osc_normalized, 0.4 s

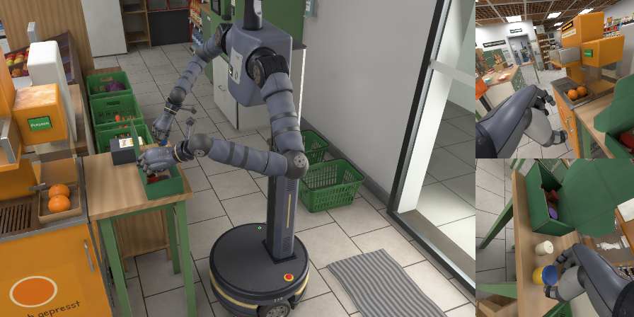R 401 -240 54, 20 -17 -96, 67 74 1, 25, tips 15 19 125, 15 74 125, 6 43 74, -10 40 66, -22 39 60. L 520 282 262, 26 -51 -82, -94 5 -33, 37, tips 15 -11 125, 15 -83 125, 6 -44 75, -10 -40 67, -22 -39 60. Base. Camera 620 1450 1017, -28 -80 -54, -94 33 -1

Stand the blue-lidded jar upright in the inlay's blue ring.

[-0.001, -0.003, -0.044, 0.000, 0.000, 0.000, 0.84, 0.005, 0.049, -0.014, 0.008, -0.056, -0.016, 0.007, -0.001, -0.020, 0.000, 0.002, -0.017, 0.000, 0.001, -0.010, 0.000, 0.000, 0.000, 0.000, 0.000, 0.000, 0.23, 0.000, 0.000, 0.000, 0.000, 0.000, 0.000, 0.000, 0.000, 0.000, 0.000, 0.000, 0.000, 0.000, 0.000, 0.000, 0.000, 0.000, 0.000]
